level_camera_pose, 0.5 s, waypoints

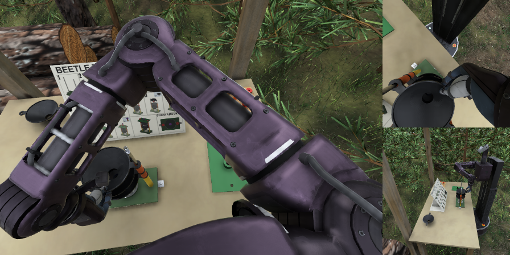R -210 439 102, -14 70 70, 15 72 -68, 0, tips 12 36 105, 20 44 104, 5 44 105, -8 36 47, -18 35 43. Base. Camera 632, 0 84 55, 100 0 0
R447610276486570570515572432000t500500500i500500500m500500500r500500500l500500500 B500500500

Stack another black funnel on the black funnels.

R447611275486570570515572432000t500498500i500502500m500502500l500499501
